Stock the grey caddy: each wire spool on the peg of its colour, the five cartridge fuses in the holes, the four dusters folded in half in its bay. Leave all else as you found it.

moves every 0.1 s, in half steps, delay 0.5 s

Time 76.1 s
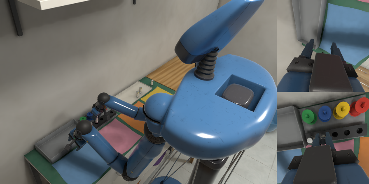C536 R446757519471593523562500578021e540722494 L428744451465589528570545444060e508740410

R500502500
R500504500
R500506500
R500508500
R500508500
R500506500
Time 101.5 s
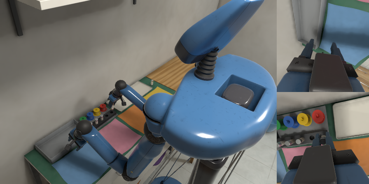C536 R468754547471593523562500578021e553729504 L428744451465589528570545444060e508740410

R489514485
R496510493
R499504498
hold
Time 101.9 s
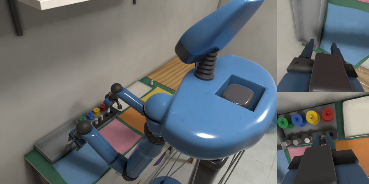C536 R464755541471593523562500578021e551728502 L428744451465589528570545444060e508740410

hold
R501498498
hold
hold
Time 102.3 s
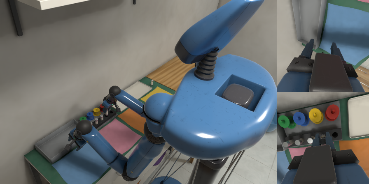C536 R461758538471593523562500578021e551728501 L428744451465589528570545444060e508740410

hold
R500502500
R500506500
R500508500
R500506500
R500506500
R500506500
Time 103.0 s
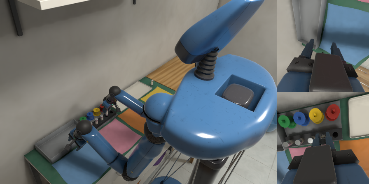C536 R461758538471593523562500578021e551728501 L428744451465589528570545444060e508740410

R502508499
R502508499
R500510500
R500512500
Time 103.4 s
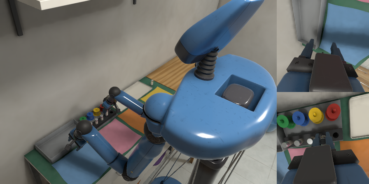C536 R461759538471593523562500578021e551729501 L428744451465589528570545444060e508740410

R500512500
R500512500
R500508500
R500504500
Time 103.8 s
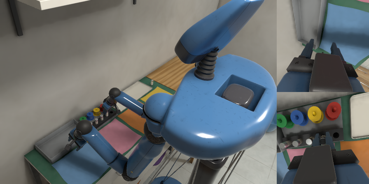C536 R461761538471593523562500578021e552729500 L428744451465589528570545444060e508740410

R500502500
hold
hold
hold
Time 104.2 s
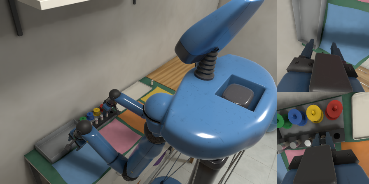C536 R461764538471593523562500578021e552729500 L428744451465589528570545444060e508740410

R500500500500500500510
hold
hold
hold
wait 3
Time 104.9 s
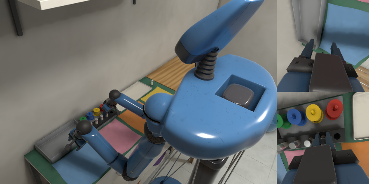C536 R461765538471593523562500578021e552729500 L428744451465589528570545444060e508740410

hold
R503480497
R505462495
R505456497
R506458500500500500506
R513464512
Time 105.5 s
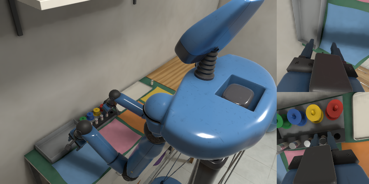C536 R461765538471593523562500578031e552729500 L428744451465589528570545444060e508740410

R524472527500500500513
R534482542
R542488552
R544492555
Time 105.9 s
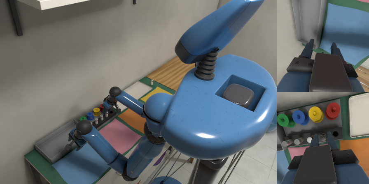C536 R462757537470593523562500578031e552729500 L428744451465589528570545445060e508740410

R542498554
R545500555
R548500560
R550500563
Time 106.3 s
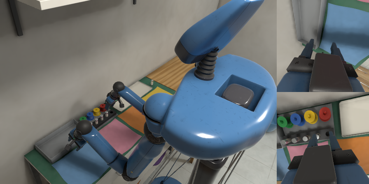C536 R468752544470593523562501579044e553729503 L428744451465589528570545445060e508740410

R551500565
R555500568
R556500570
R555500572
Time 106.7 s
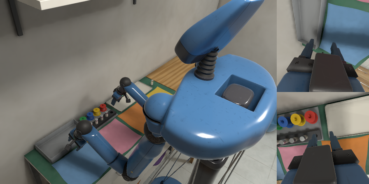C536 R478751557470593523562501579044e558731507 L428744451465589528570545445060e508740410

R557500575
R559500575
R559500575
R559498575
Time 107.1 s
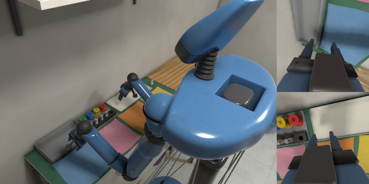C536 R490751572470593523562501579044e563732512 L428744451465589528570545445060e508740410

R559500575
R557500575
R557498575
R557500573
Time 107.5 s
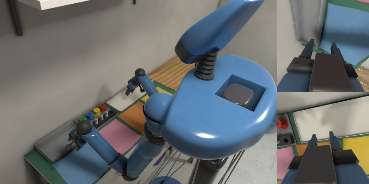C536 R503752588470593523562501579044e567731519 L428744451465589528570545445060e508740410

R556500570
R555500568
R553500568501500498500
R549500565
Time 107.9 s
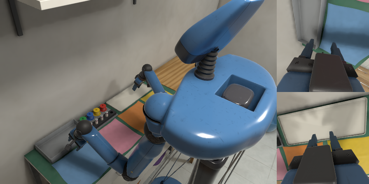C536 R516752605470593523562501579044e571728527 L428744451465589528570545445060e508740410

R546498560
R545500557
R542500554
R539500549
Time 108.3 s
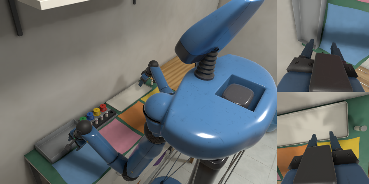C536 R528752621470593523562501579044e575724536 L428744451465589528570545444060e508740410

R534500544
R531500539
R526500534
R522500528
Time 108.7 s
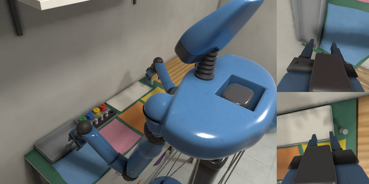C536 R538752634471593523562500579044e578717545 L428744451465589528570545444060e508740410

R519502523
R513508520
R510518517
R505526514
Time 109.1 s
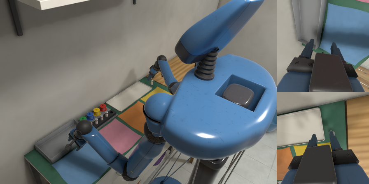C536 R546752644471593523562500579044e581711553 L428744451465589528570545444060e508740410

R502530509
R498530506
R499528504
R498528501
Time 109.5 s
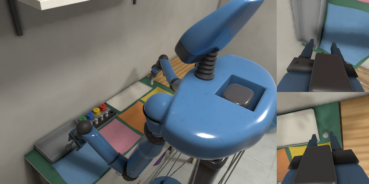C536 R549755649471593523562500579044e583705558 L428744451465589528570545445060e508740410

R498526501
R498522499
R500516500
R500508500
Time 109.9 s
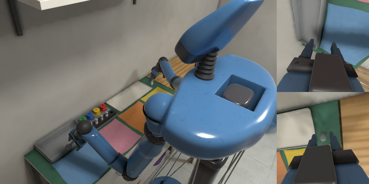C536 R549761651471593523562500579044e583703559 L428744451465589528570545444060e508740410

hold
hold
R500500500500500500493
hold
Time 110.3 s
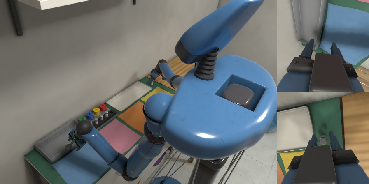C536 R549766651471593523562500578044e582702560 L428744451465589528570545444060e508740410

R500498500
R501498498500500500493
hold
R500500500500500500493
hold
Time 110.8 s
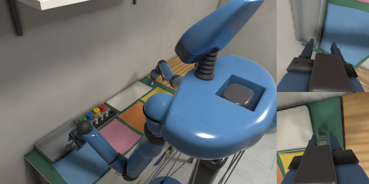C536 R549767651471593523562500578044e582701560 L428744451465589528570545444060e508740410

R500498500500500500493
hold
R500500500500500500493
hold
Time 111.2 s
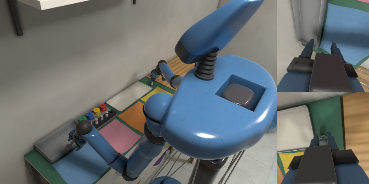C536 R549767651471593523562500578026e582701560 L428744451465589528570545444060e508740410

hold
hold
hold
R500490500
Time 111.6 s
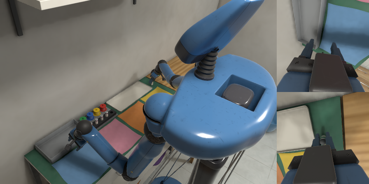C536 R549767651471593523562500578021e582701560 L428744451465589528570545444060e508740410

R500478500
R500470500
R501466498
R501466498
R499470498
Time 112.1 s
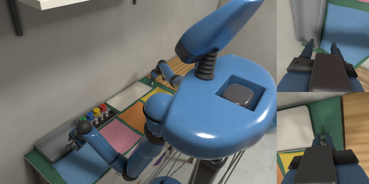C536 R549767651471593523562500578021e582701560 L428744451465589528570545444060e508740410

R489472487
R478474472
R468478456
R460484448
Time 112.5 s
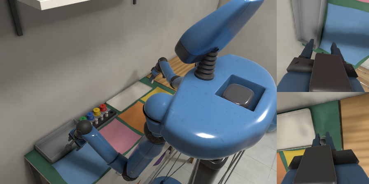C536 R549759651471593523562500578021e582703559 L428744451465589528570545444060e508740410

R457492443
R457498443
R455500443
R454500440
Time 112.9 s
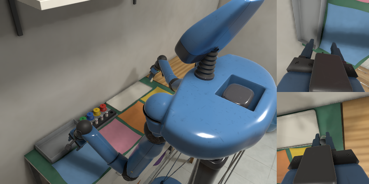C536 R546754647471593523562500578021e581706557 L428744451465589528570545444060e508740410

R451500435
R449500433
R448500431
R446500430
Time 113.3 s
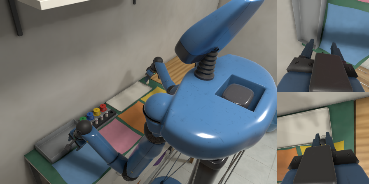C536 R535753633471593523562500578021e577717546 L428744451465589528570545444060e508740410

R445500428
R443500427
R443500425
R443498425
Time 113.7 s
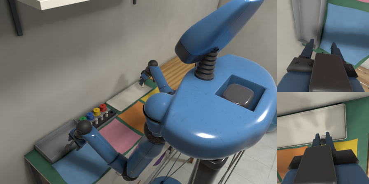C536 R525753620471593523562500578021e574722538 L428744451465589528570545444060e508740410

R443500425
R443500425
R446500428
R446500430
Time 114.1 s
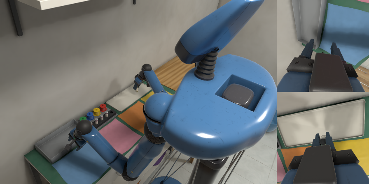C536 R511753602471593523562500578021e569728527 L428744451465589528570545444060e508740410

R448502431
R449500433
R451498435
R454500438
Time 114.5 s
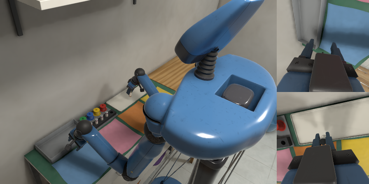C536 R498753585471593523562500579021e566730519 L428744451465589528570545444060e508740410

R457500443
R460500448
R463500453
R466500456
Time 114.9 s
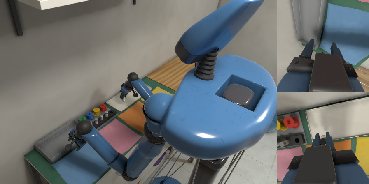C536 R488753572471593523562500579021e563731514 L428744451465589528570545444060e508740410

R471500461
R476502467
R478508472
R481512477
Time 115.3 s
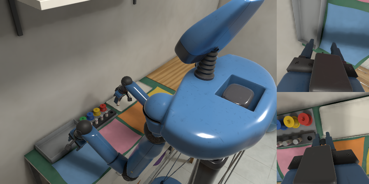C536 R477754559471593523562500579021e558730508 L428744451465589528570545444060e508740410

R485514479
R489514485
R496510493
R499504498
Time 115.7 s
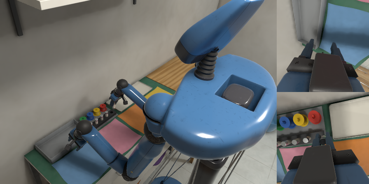C536 R472754551471593523562500579021e555730506 L428744451465589528570545444060e508740410

hold
hold
hold
R501500498
